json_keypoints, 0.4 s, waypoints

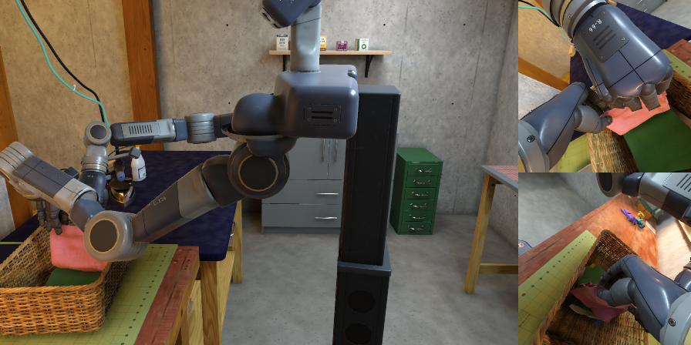R 537 50 1054, 1 -2 -100, -27 96 -2, 1, tips 14 36 125, 22 53 126, 4 51 126, -13 48 122, -28 49 109. L 631 76 1054, 0 0 -100, -27 96 0, 0, tips 16 -38 125, 21 -53 126, 3 -52 126, -13 -47 121, -28 -49 109. Base. Camera -62 871 1511, 21 -93 -32, -98 -22 0
{"right": {"points": [535.8, 52.5, 1173.6, 539.3, 40.4, 1053.9, 533.8, 60.3, 1053.5], "thumb": [14.2, 36.4, 124.8], "index": [21.9, 52.7, 125.6], "middle": [3.6, 51.4, 125.7], "ring": [-12.8, 48.1, 122.4], "little": [-28.0, 49.1, 109.3]}, "left": {"points": [631.1, 75.9, 1174.2, 628.4, 85.8, 1054.2, 633.8, 66.5, 1054.2], "thumb": [15.5, -37.7, 124.6], "index": [21.2, -52.9, 125.7], "middle": [3.5, -51.5, 125.6], "ring": [-12.7, -46.7, 121.4], "little": [-27.6, -48.8, 109.1]}, "base": [0.0, 0.0, 0.000]}

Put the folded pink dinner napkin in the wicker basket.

{"right": {"points": [519.1, 115.4, 1115.4, 524.1, 97.9, 996.3, 518.7, 117.1, 995.0], "thumb": [16.3, 52.9, 119.3], "index": [20.0, 43.9, 122.6], "middle": [4.1, 46.7, 123.6], "ring": [-12.6, 47.1, 121.9], "little": [-28.0, 49.8, 109.3]}, "left": {"points": [613.5, 139.2, 1116.5, 612.6, 143.1, 996.1, 618.0, 123.8, 997.1], "thumb": [16.5, -53.8, 119.0], "index": [20.3, -43.7, 122.1], "middle": [4.1, -45.8, 122.8], "ring": [-12.7, -47.1, 121.7], "little": [-27.6, -49.5, 109.1]}}
